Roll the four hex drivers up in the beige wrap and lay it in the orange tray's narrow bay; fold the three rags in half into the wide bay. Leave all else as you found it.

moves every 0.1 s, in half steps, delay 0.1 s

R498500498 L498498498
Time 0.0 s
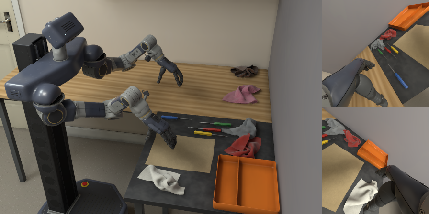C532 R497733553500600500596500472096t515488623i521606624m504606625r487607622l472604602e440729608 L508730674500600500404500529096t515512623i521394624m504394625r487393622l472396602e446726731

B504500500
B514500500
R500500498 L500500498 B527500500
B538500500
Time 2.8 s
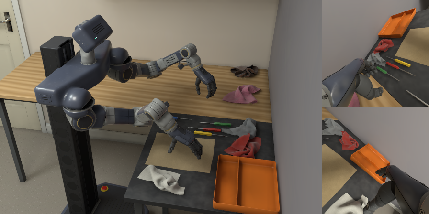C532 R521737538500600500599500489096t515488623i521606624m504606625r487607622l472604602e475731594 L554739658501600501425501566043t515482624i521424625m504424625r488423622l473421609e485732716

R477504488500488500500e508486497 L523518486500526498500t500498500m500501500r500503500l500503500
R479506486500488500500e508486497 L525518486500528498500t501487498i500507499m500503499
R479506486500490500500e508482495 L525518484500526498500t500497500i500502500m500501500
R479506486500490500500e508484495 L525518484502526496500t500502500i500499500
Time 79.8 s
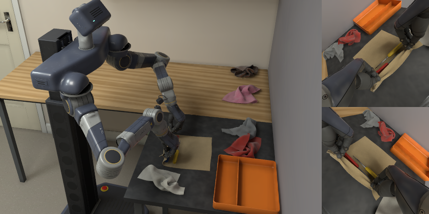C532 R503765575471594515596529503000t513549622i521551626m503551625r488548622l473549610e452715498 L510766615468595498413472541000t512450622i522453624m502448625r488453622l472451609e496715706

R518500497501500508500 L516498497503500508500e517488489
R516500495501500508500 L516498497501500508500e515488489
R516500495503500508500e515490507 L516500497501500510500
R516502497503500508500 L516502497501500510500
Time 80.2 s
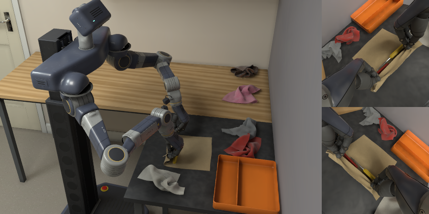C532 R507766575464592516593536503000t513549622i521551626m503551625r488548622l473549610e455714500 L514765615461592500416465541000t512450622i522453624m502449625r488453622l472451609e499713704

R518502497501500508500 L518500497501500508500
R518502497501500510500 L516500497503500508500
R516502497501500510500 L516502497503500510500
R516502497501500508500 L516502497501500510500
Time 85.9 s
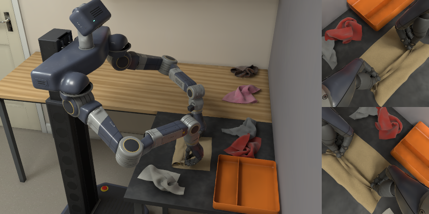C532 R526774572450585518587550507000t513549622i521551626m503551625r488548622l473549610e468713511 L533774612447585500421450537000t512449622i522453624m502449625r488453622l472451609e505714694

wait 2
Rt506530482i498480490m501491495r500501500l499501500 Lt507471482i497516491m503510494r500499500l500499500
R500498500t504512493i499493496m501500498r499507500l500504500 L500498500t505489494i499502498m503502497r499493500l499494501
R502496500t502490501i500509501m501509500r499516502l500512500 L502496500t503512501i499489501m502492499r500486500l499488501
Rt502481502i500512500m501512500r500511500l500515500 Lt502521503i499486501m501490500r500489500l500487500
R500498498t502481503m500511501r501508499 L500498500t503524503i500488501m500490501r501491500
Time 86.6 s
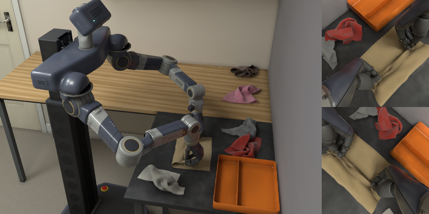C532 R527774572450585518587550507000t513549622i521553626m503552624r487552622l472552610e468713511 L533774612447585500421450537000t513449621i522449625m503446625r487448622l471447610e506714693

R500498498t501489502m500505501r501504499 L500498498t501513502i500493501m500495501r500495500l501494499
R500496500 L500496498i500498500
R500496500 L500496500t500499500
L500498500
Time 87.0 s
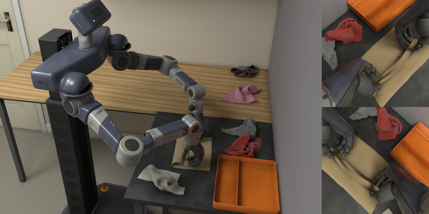C532 R527773571450585518587550507018t515530625i521564626m504563625r488564622l472565610e468713511 L534773612447585500421450537019t515471625i521437626m504436625r487436622l472435609e506714693

hold
hold
L498498500
hold
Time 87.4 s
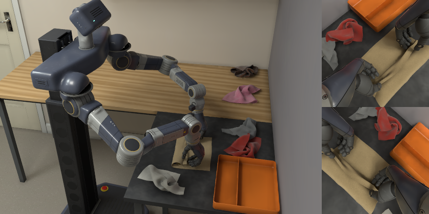C532 R527773571450585518587550507018t515530625i521564626m504563626r488564622l472566610e468713511 L534773612447585500421450537018t515470624i521437626m504436625r487436622l472434609e506714693

hold
L496498500
hold
L498498500
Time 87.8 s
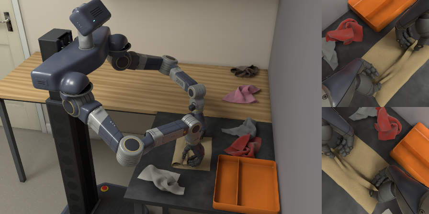C532 R527773571450585518587550507018t515530625i521564626m504563626r488564622l472566610e468713511 L534773612447585500421450537018t515470624i521437626m504436625r487436622l472434609e506714693

hold
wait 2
R500488500498500494500t500493500i500507500m500507500r500507500l500507500 L500488498498500494500t500508500i500492500m500492500r500492500l500492500
R500478500497498488500t500485500i500515500m500515500r500514500l500513500 L500478498499500488500t500516500i500483500m500484500r501489500l500485500
R500476500497498486500t500479500i500521500m500518500r500520500l500519500 L498476500497500484500t500521500i500479500m500479500r500483500l499479500
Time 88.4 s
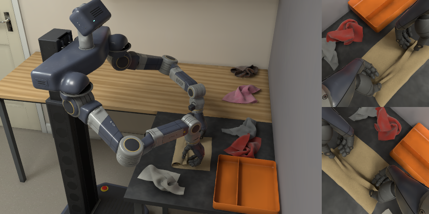C532 R528772571451586517587548506021t515529625i521565626m504565626r488566622l472567610e468712511 L534772611448585499421452537022t515472624i521435626m504434626r487434622l472432609e506713693

R498478500499500486500t500484499m500516499r500516500l501513500 L498478500497500484500r500487500l500485500
R498482502499500484500 L498482500497500484500r500489500e497490512
R496488502497500484500m500504500l500504499 L498488500497500484500e495492514
R494492502497500484500 L494492500495500486500e491500513
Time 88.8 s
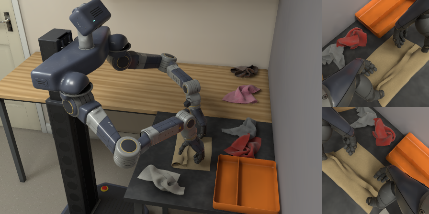C532 R528768571461591515592538506062t515509624i521586626m504585625r488586622l473586610e466711507 L535768611459591498415463538062t515492624i521415626m504414626r488416622l472411609e505711697

R492494501499502482500 L490496499495500486500
R490494505499502482500e483502485 L488496499495498484500
R488496505499502482500 L486496499493496483500
R484496505501502482500 L482496499493496481500
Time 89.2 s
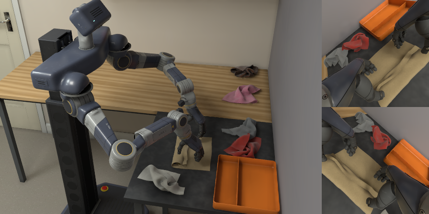C532 R528767572473595515596527505064t515508624i521586626m504586625r488587622l472589609e462712504 L534767611468595495412473539064t515493624i521414626m504414626r488414622l472411609e502712700

R479498506501502482500 L480496500493496481500
R477498506502504480500 L476498498493496483500
R475498508504504480500 L474498498491494483500
R473498508504504480500 L472498498491494481500
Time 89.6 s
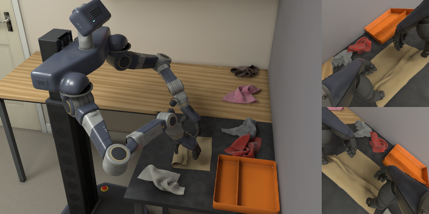C532 R524766573489598516599511503064t515508624i521586626m504586625r488587622l472589609e456715501 L530766610484598488408489537064t515493624i521414626m504414626r488413622l472411609e497716704

R471498510504504480500 L470500500491492481500e471526512
R469498512504504478500 L468500500491492481500
R471500510504506480500e460530497 L468500498491494481500
R481500507503504488500 L478498498495496488500
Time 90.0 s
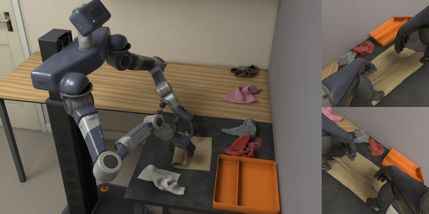C532 R519766575505598518600495500064t515508624i521586626m504586625r488587622l472589609e447722499 L525766610499598481405505531064t515493624i521414626m504414626r488413622l472411609e490722707

hold
R498500500
hold
hold
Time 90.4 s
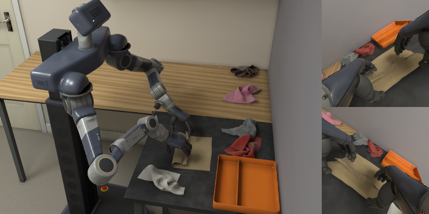C532 R517766576510598520599490498064t515508624i521586626m504586625r488587622l472589609e444725499 L522766610504598479405511529064t515493624i521414626m504414626r488413622l472411609e487725707

hold
R498498502
R498498502
hold
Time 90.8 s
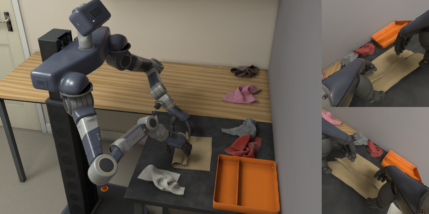C532 R517766576510598520599490498064t515508624i521586626m504586625r488587622l472589609e444725499 L522766610504598479405510529064t515493624i521414626m504414626r488413622l472411609e487725707

hold
R498506500 L498506500
R498512500 L498514500
R498516500 L498516500498500502500
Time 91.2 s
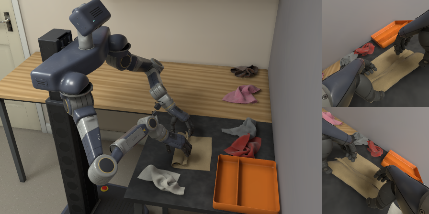C532 R517767576510598520599490498064t515508624i521586626m504586625r488587622l472589609e444725499 L522767610504598479405510530064t515493624i521414626m504414626r488413622l472411609e487725707

R498516500 L498516500
R498516500 L498516500
R498516500 L498514500
R498516500 L498514500500500502500
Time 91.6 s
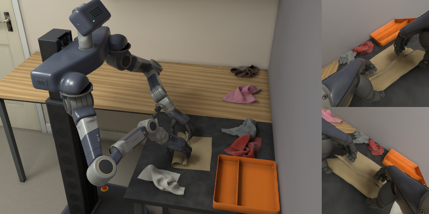C532 R517771576510598520599490498064t515508624i521586626m504586625r488587622l472589609e443727500 L522771610503598478405510530064t515493624i521414626m504414626r488413622l472411609e485727707

R498516500500500502500 L498516500
R498514500 L498516500
R498514500 L498514500
hold
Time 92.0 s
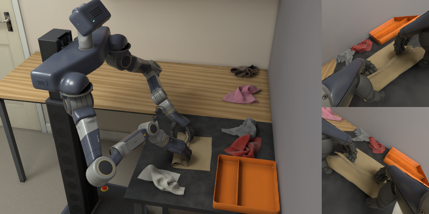C532 R517774576509598520600491498064t515508624i521586626m504586625r488587622l472589609e442728501 L522774609502598478405509530064t515493624i521414626m504414626r488413622l472411609e484728707

hold
L498500500
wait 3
Rt500507501i500497500m500495500r500496500l500494500 Lt500494500i500504500m500505500r500505500l500505500
hold
Rt500506500i500497500m500495500r500495500l500495500 Lt500495500i500504500m500505500r500505500l500504500
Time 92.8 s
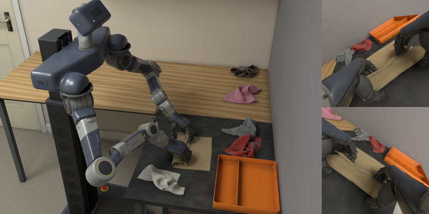C532 R517775576509598520600491498061t515509624i521586626m504585625r488586622l472587609e441729501 L522775609502598478405509530061t515491624i521415626m504415626r488415622l472413609e483729707

Rt500503500i500496500m500495500r500495500l500494500 Lt500496500i500505500m500505500r500505500l500504500
Rt500503500i500496500m500495500r500495500l500494500 Lt500496500i500505500m500505500r500505500l500505500
Rt500503500i500496500m500495500r500495499l500494500 Lt500496500i500505500m500505500r500505500
Rt500504500i500495500m500495500r500495499l500494500 Lt500496500i500505500m500506500r500505500l500504500
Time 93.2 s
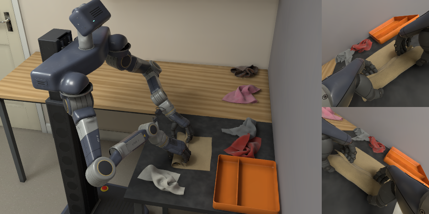C532 R517775576509598519600491498049t515515625i521581626m504578625r488579622l472578609e441729501 L522775609502598478405509530048t515485624i521421626m504422626r488422622l472420609e483729707

Rt500504500i500494500m500495500r500495500l500494500 Lt500496500i500506500m500506500r500505500l500504500
Rt500505500i500494500m500494500r500496500l500495500 Lt500496500i500506500m500506500r500506500l500505500
Ri500493499m500494499r500495500l500495500 Lt500495500i500506500m500506500r500506500l500505500
Rt499501499i500492499m500494499r500495500l500495500 Li500507500m500506500r500506500l500505500
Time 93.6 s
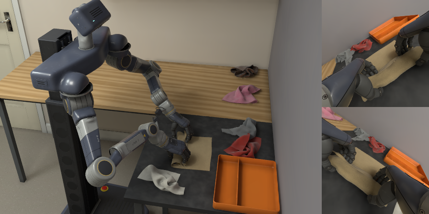C532 R517775576509598520600491498044t516516625i521576626m504574626r488573622l472571609e441729501 L522775609502598478405509530041t515483625i521427626m504427626r488428622l472425609e483729707

R498502500m500493499r500495500l500495500 L498500500t500499499i500507499m500507499r500506500l500505500
Ri500499500r500495500l500495500e506494498 Li500508499m500508499r500506499l500505500
Rt499503500m500494500r500495500l501495500 Li499508499m500508499r500507499l501505500
Rt500503500m500494500r500495500l501495500 Lt499497500m500507499r500506499l501506500
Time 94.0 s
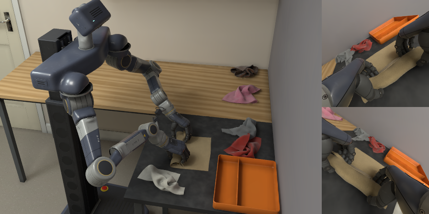C532 R517775576509598520600491498044t515513624i521573626m504570626r488567622l472565609e442728501 L522775609502598478405509530040t516487624i522432626m504432626r488434622l472431609e484729707

Rt500508500i500496500m501498499r500498500l500504500 Li500507500m500507499r500506500l500506500
Rt500517498i499491499m501496498l500505500 Lt499496500i500507500m500502499r500506500l500505500
Rt501525496i499488497m501494497 Li500508499r500506499l500505500
Rt500523496r500498499 Lt499490500i500506498m500504499
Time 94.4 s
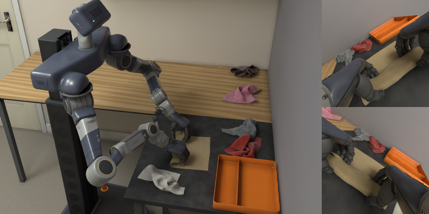C532 R517775576509598520600491498042t516513625i521572626m504569626r488566622l472565609e442728500 L522775609503597478405509530040t516491625i521436627m504436626r487439623l472439609e484729707

Rt499514498i500491498r500497500l500498500 Lt500481499i499509497m500505499r500504499
Rt499507499m500496500r500496500l500497500 Lt501475496i499511496m501508498r500503500l500502500
Rt500502500i500497500m500497500r500496500l500496500 Lt501479496i499511497m501508498r500505500l500504500
Rt500504499i500496500m500496500r500497500l500497500 Lt501483496i500511497m500507498r500505500l500505500
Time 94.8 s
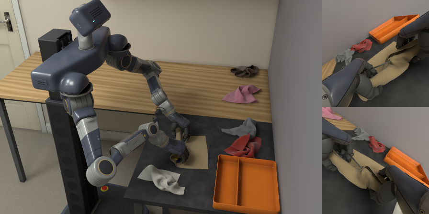C532 R517775576509598519600491498017t516531622i521564624m505563624r488562622l472564609e442728500 L522775609502598478405509529019t516476624i521443624m504442625r487444622l472442609e483729707

Ri500496500r500497500l500497500 Li500513497m500506499r500505500l500505500
Rt500503500r500497500l500497500 Lt500482495i499514496m500507498r500504500l500504500
Rt500506499i500495499m500496499 Lt500480495i499514496m500507498r500505500l500504500
Rt500509498i500494498m500496499r500497500l500498500 Lt499484497i499512497
